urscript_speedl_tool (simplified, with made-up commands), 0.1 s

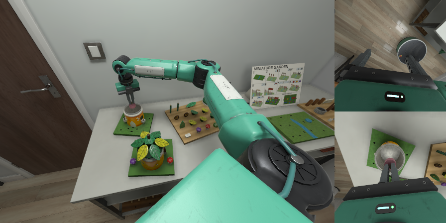R -203 430 557, 0 100 0, 90 0 43, 7. L -583 285 -151, 0 100 0, 79 0 61, 110. Base. Head -38 42. Camera 599, 0 67 74, 100 0 0

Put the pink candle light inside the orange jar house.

right: speedl(in_tool([-0.002, -0.001, 0.151, 0.00, 0.00, 0.00]), a=5)
right: rq_move(244)
left: speedl(in_tool([0.000, 0.000, 0.000, 0.00, 0.00, 0.00]), a=5)
left: rq_move(0)
set_base([0.000, 0.000, 0.00])
set_head([0.00, 0.00])
